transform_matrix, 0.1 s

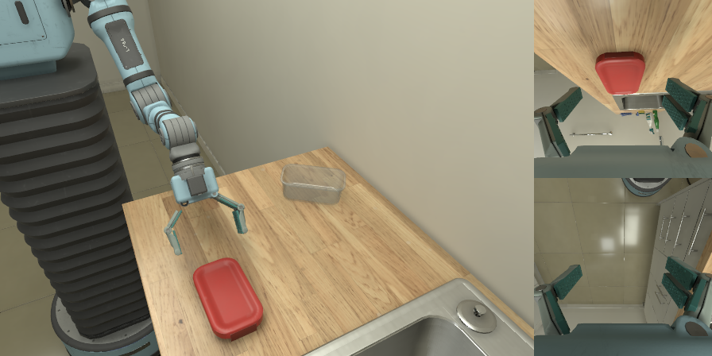R 554 -212 216, 0 0 -100, 0 100 0, 120. L 588 274 72, 68 0 -73, 3 100 3, 120. Camera 1077 155 621, -71 35 -62, 44 90 1
right matrix: -1.000 -0.001 0.000 0.554 -0.001 1.000 -0.001 -0.212 0.000 -0.001 -1.000 0.216; gripper: 0.120
left matrix: -0.732 0.032 0.681 0.588 0.044 0.999 0.001 0.274 -0.680 0.031 -0.733 0.072; gripper: 0.120

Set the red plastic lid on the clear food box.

right matrix: -1.000 -0.001 -0.001 0.553 -0.001 1.000 -0.001 -0.212 0.001 -0.001 -1.000 0.216
left matrix: -0.751 -0.003 0.660 0.593 0.002 1.000 0.006 0.271 -0.660 0.006 -0.751 0.070
